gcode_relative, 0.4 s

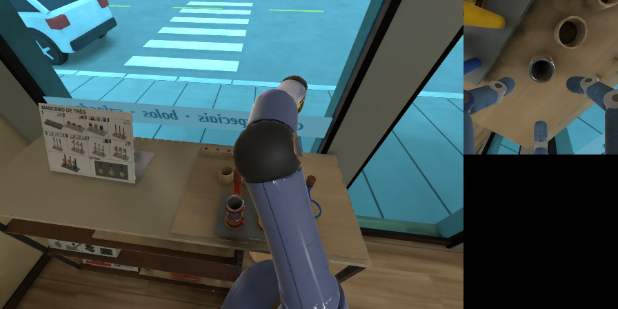R 534 59 189, -1 0 -100, 99 14 -1, 69, tips 0 -42 146, 37 21 147, -37 21 146. Base. Camera 20 161 698, 69 9 -72, 12 -99 0

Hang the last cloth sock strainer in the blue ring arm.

G91 G1 X1.1 Y-0.3 Z-68.3 A0.0 B0.0 C0.0 S69.6
